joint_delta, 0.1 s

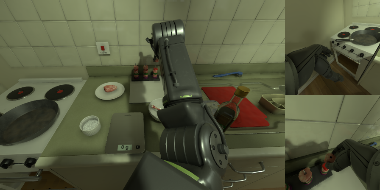R joints 134 44 137 52 -11 28 -115, 433 -796 168, 39 -9 -92, -24 -97 -1, 16, tips 13 19 104, 13 58 105, 5 37 53, -9 35 48, -18 34 43. L joints 113 89 -96 125 87 -60 59, 460 293 211, 9 -46 -88, -98 -18 0, 72, tips 13 3 104, 18 -82 105, 4 -82 105, -11 -82 102, -23 -83 89. Torso joints 749. Base. Head -58 40. Camera 99 -74 499, 41 -65 -64, -85 -53 0

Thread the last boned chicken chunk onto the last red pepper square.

R477514515470503503499485t501512497i502488497m500500500r500499501l500500500 L500501500500500500499500i500500500m500499500l500500500 B500500500 E500500
